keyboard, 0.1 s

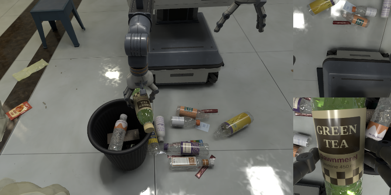R -45 566 479, -1 100 -4, -97 -2 -22, 55, tips 0 -37 145, 12 35 146, -12 35 146. L 310 364 637, 0 100 0, -100 0 0, 126, tips 0 75 145, 12 -74 147, -12 -74 147. Camera 919, -3 75 66, 100 5 0

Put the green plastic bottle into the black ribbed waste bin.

R> a17 f2 s4 e4 x15
